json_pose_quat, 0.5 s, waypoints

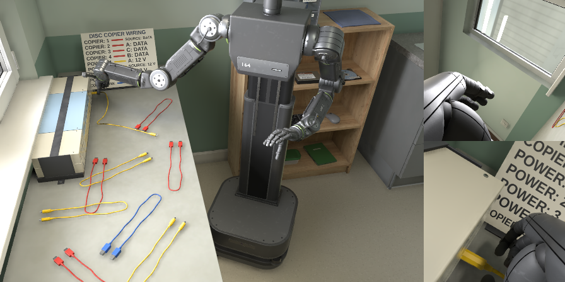R 74 -803 842, 13 -21 -97, -86 -50 -1, 15, tips 14 21 91, 14 59 91, 5 37 61, -8 34 54, -18 33 49. L 337 104 936, 82 -28 -49, -37 40 -84, 81, tips 13 10 103, 18 -89 104, 3 -90 105, -11 -90 102, -24 -88 86. Base. Camera 1383 247 1783, -74 -26 -62, -34 94 1
{"right": {"position": [0.074, -0.803, 0.842], "rotation": [0.057, 0.861, -0.494, 0.109], "gripper": 0.015, "thumb": [0.014, 0.021, 0.091], "index": [0.014, 0.059, 0.091], "middle": [0.005, 0.037, 0.061], "ring": [-0.008, 0.034, 0.054], "little": [-0.018, 0.033, 0.049]}, "left": {"position": [0.337, 0.104, 0.936], "rotation": [0.346, -0.407, 0.763, -0.365], "gripper": 0.081, "thumb": [0.013, 0.010, 0.103], "index": [0.018, -0.089, 0.104], "middle": [0.003, -0.090, 0.105], "ring": [-0.011, -0.090, 0.102], "little": [-0.024, -0.088, 0.086]}, "base": [0.000, 0.000, 0.000]}

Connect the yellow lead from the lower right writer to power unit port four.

{"right": {"position": [0.082, -0.765, 0.870], "rotation": [0.045, 0.923, -0.366, 0.113], "gripper": 0.013, "thumb": [0.014, 0.021, 0.090], "index": [0.014, 0.057, 0.092], "middle": [0.005, 0.036, 0.062], "ring": [-0.008, 0.034, 0.055], "little": [-0.017, 0.033, 0.049]}, "left": {"position": [0.337, 0.105, 0.936], "rotation": [0.346, -0.407, 0.762, -0.366]}}
